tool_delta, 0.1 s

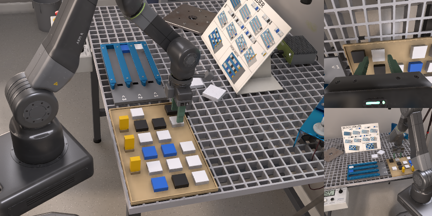R 105 859 1026, 0 100 0, 25 0 -97, 52. Camera 1771, 4 63 77, 100 -6 0

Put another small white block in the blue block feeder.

R500500506
